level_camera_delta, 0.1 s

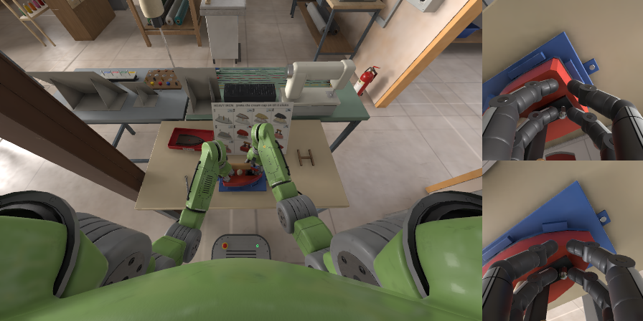R 70 738 373, -6 99 -10, 85 0 -53, 8, tips 18 -12 146, 18 12 147, -18 13 147, -18 -14 147. L -83 737 339, 6 99 10, -85 0 53, 9, tips 18 12 147, 18 -13 147, -18 -13 147, -18 13 147. Base. Head 0 60. Camera 827, 0 87 50, 100 0 0

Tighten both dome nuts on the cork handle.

R500500500500500500492t500504500i500495500m500498500r500505500 L500500500500500500492t500495500i500505500m500504500r500497500 B500500500 E500499
